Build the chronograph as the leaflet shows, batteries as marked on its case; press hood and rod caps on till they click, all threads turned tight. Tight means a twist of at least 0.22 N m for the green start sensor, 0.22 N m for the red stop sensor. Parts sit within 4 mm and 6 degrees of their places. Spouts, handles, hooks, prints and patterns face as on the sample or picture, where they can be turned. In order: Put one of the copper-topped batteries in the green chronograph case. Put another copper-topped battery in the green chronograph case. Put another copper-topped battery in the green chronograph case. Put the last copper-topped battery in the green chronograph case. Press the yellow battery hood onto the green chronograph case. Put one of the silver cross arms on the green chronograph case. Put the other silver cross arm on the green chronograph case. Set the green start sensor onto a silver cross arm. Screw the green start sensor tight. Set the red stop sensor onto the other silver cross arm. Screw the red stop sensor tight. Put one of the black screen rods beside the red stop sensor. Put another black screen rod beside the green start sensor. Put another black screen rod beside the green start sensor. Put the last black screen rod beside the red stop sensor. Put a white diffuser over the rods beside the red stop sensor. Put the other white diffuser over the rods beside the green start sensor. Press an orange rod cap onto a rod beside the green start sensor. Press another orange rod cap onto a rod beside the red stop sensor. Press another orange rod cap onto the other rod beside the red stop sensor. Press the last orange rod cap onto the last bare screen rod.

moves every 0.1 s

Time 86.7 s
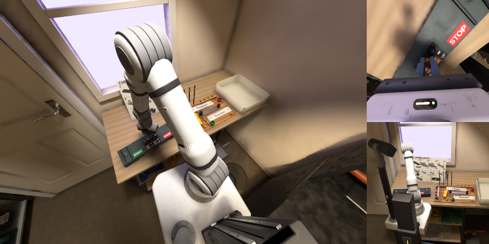C553 R449672350499600499597500477013e479530320 E477554

R500506500
R500503500
hold
R500500500
hold
R500501500
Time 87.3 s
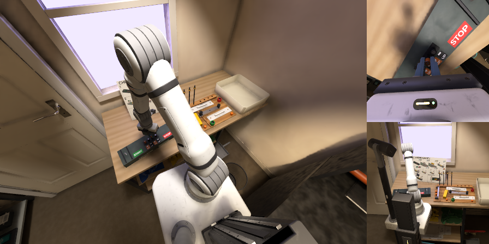C553 R449673350499600499597500477013e478531321 E477554

R500506500
R500511500
R500513500
R501511500500500500510
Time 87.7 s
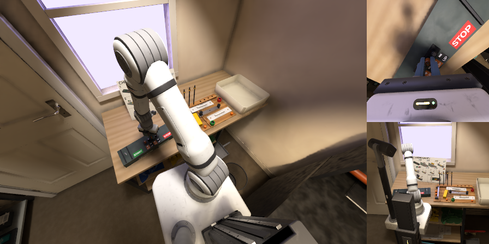C553 R449678350500600499597500477013e476534323 E477554

R500506500500500500509
R500502500
hold
R500499500
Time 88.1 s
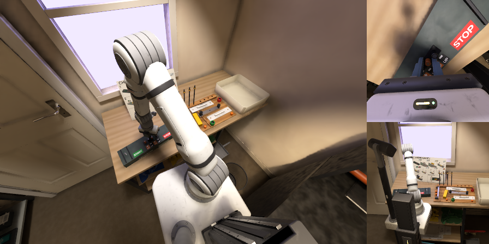C553 R449679350499600499597500477022e475535324 E477554

R500492500
R501483500500500500526
R506475503500499500500
R514472507500497500500
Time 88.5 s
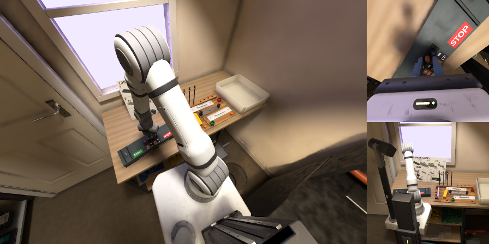C553 R450673351500600499597500477029e479531321 E477554

R527476515500494500500
R538483522500491500500
R545490526500490500500
R547494527500490499500
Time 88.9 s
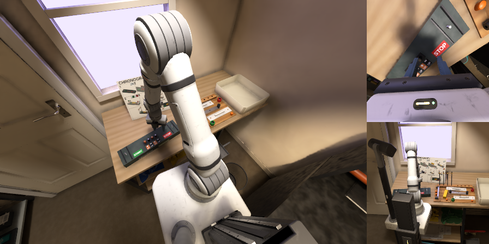C553 R462665357499600499599501487048e491526321 E477554

R548499526501490499500
R548504527501489500500
R548507527500489500500
R548509527500490499500
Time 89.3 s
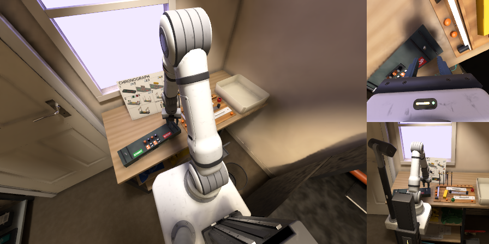C553 R486666370499600499600501505048e502526328 E477554

R548509527501490499500
R548509528501490499500
R548509527501489499500
R547509527500489500500
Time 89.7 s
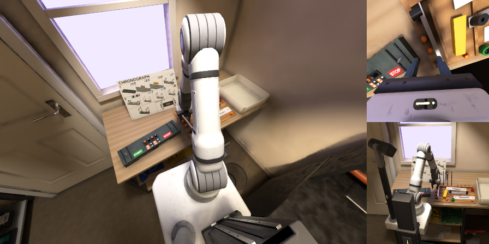C553 R504669380500600499598500518048e512530336 E477554

R546509527500490500500
R545509526501491499500
R536511520501492499500
R524512513500494499500
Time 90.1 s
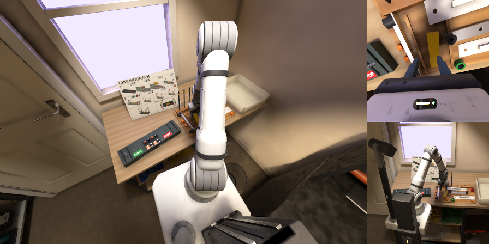C553 R525674391500600500594501533048e523535344 E477554

R512512507
R504511503
R501508501501500500500
R500504500
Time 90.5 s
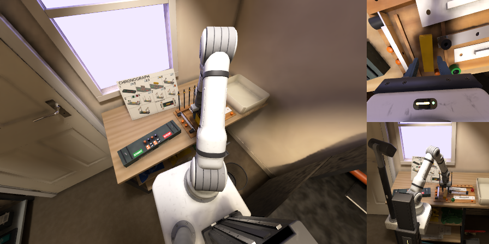C553 R528678393500600500593500536048e525539347 E477554

hold
hold
hold
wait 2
R500505500
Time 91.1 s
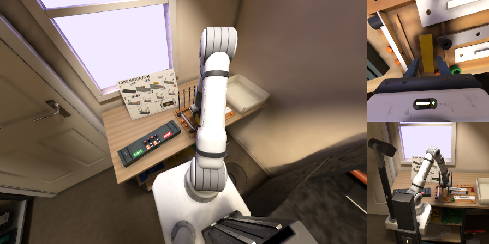C553 R528679393500600500593500536048e525539348 E477554

R499511501
R499515501
R499515500
R500513500
